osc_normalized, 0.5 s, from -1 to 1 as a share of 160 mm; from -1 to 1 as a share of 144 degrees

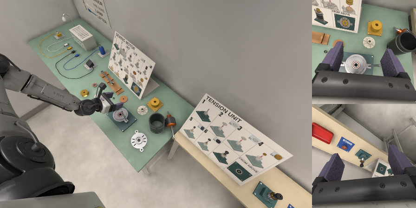R 326 -509 1107, 18 1 -98, -71 69 -13, 94. L 334 489 1048, 82 -1 -57, -2 -100 -1, 80. Base. Head 45 61. Camera 206 47 1731, 34 34 -87, 71 -71 0

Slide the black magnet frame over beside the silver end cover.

[0.000, 0.000, 0.000, 0.000, 0.000, 0.000, -1.00, 0.000, 0.000, 0.000, 0.000, 0.000, 0.000, -0.70, 0.001, -0.327, -0.084, 0.000, 0.000]
